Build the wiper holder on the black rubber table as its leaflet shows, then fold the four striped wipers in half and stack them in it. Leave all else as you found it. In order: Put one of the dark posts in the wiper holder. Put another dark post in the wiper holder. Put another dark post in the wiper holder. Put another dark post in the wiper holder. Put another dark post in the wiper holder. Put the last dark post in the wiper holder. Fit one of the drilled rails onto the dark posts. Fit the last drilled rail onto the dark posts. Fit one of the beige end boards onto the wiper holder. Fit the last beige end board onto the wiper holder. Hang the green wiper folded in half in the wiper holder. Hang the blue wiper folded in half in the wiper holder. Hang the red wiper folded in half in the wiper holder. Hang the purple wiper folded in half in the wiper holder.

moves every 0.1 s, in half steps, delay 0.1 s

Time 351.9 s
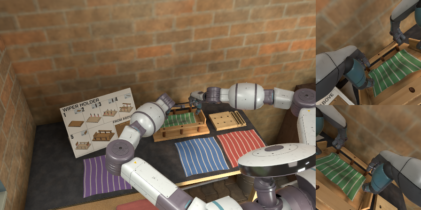C539 R558780585494599514464484592051t521523654i530594655m505594655e681715516 L512780575499599516509516402051t521478653i530406654m505406654e461723438

R533490429493500497500e542486486 L530490430492500499500e479480471
R533492429493500497500e540488485 L533492429492500499500e481480471
R533490429493500497500e540484483 L531490428492500499500e481482471
R536494428493500497500 L533494429492500499500e485486473
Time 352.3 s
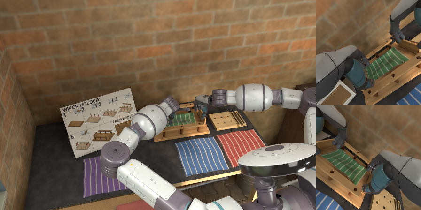C539 R564777571496599510464489593052t521522654i530595655m505595655e689711512 L519777561499599511509511401052t521478653i530406654m505406654e458718432

R533494429493500497500 L531496428492500499500e485488473
R532500431493500497500 L533500429492500499500e486492475
R530506430493500497500 L532506431e486494475
R530514430 L530514432494500500500e487498478
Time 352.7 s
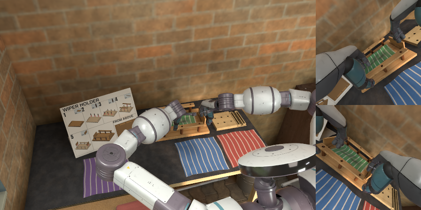C539 R572777555497600506464494593052t521522654i530595655m505595655e699710508 L526777544500600506509507401052t521478653i530406654m505406654e454716425

R528520431495500496500 L528522431e487500478
R528526431 L528526431494500500500e486508480
R527526433496500499500 L529528434e486506480
R530532432494500498500 L529532434e489506483
